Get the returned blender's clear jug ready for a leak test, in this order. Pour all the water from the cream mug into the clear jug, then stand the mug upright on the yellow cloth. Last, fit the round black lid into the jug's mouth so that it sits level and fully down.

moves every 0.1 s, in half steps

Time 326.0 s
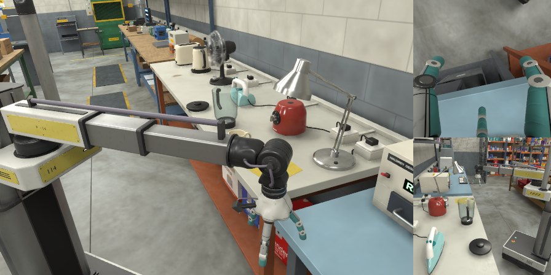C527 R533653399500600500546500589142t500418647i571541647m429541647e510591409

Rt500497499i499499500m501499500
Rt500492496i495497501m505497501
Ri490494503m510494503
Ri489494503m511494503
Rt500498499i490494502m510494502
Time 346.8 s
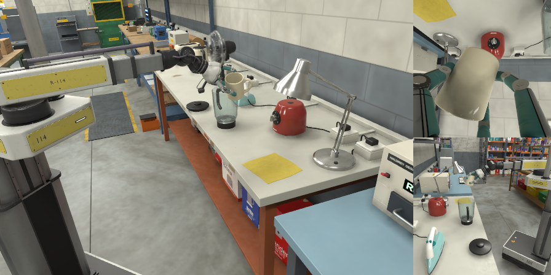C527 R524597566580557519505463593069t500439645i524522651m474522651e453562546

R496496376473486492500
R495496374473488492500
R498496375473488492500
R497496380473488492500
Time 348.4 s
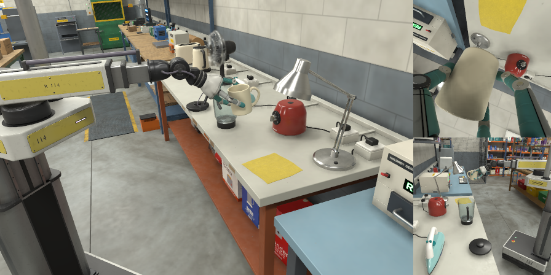C527 R524597519583555512488498599069t500439645i524522651m474522651e448563507

R500530500e497534500
R498540501e500540500
R497548500e500544500
R499556498e504546499
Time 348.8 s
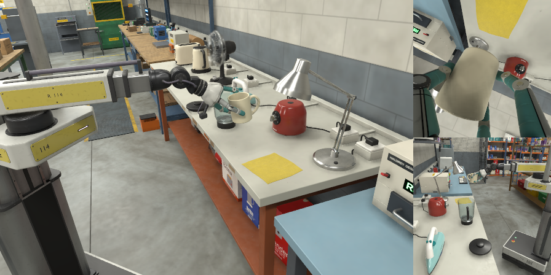C527 R524606519583555511488498599069t500439645i524522651m474522651e448571507

R500558500e504546499
R500556500e504546499
R498552501e500546500
R499550498e500546500
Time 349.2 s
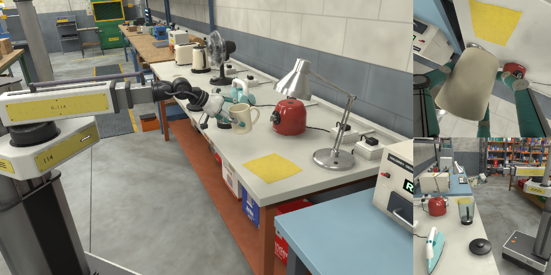C527 R524617519582556511488498599069t500439645i524522651m474522651e449581507

R499552498e500546500
R500552500e500546500
R498552501e500546500
R500550500e500546500
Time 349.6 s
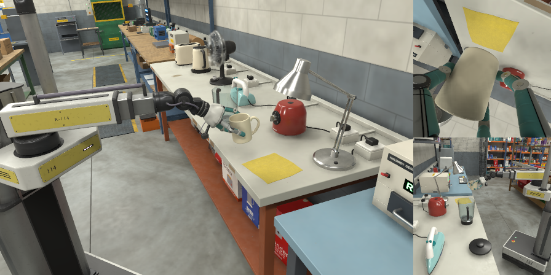C527 R524627519582556511488498599069t500439645i524522651m474522651e449591507

R499550498e499546498
R499552498e500546500
R498550501e500546500
R498550501e500546500
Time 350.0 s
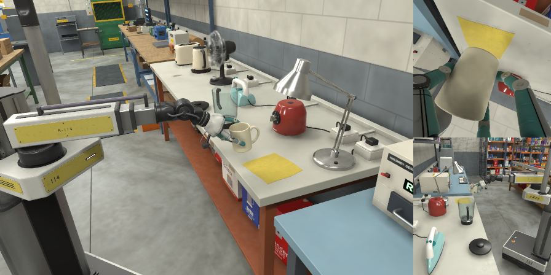C527 R524636519582556511488498599069t500439645i524522651m474522651e449601507

R500552500e500546500
R499552498e502546499
R499550498e500546500
R497548500e499546498
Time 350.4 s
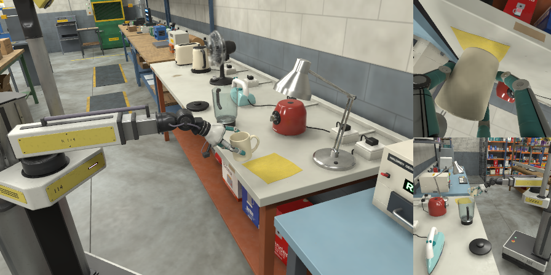C527 R524646519582556511488498599069t500439645i524522651m474522651e449611507

R500544500e497546500
R500536500e497542500
R500524500e497530500
R498512501e500514500
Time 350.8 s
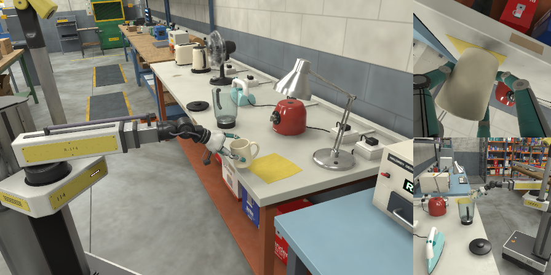C527 R524653519583554511488498599069t500439645i524522651m474522651e448619507

hold
hold
R502498499
R513500501
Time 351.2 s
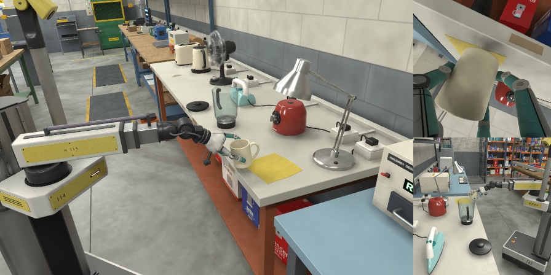C527 R524653519583555511488498599069t500439645i524522651m474522651e448620507

R528502502500500503500
R548504506
R562504508500500503500
R576506511498500504500
